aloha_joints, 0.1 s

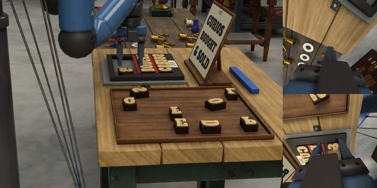R joints -33 -9 120 0 -111 143, 326 -55 75, 0 0 -100, -94 35 0, 57. L joints 11 12 97 0 -109 -109, 495 300 81, 0 0 -100, -99 13 0, 0. Torso joints 739. Base. Camera -422 -1330 536, 49 79 -36, 85 -52 2
[0.200, 0.207, 1.695, 0.001, -1.900, -1.900, 0.00, -0.577, -0.150, 2.087, 0.002, -1.934, 2.502, 0.60, 0.739, 0.000, 0.000, 0.000]

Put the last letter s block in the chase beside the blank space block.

[0.201, 0.207, 1.694, 0.001, -1.899, -1.901, 0.00, -0.426, -0.277, 2.196, 0.002, -1.918, 2.280, 0.60, 0.739, 0.000, 0.000, 0.000]
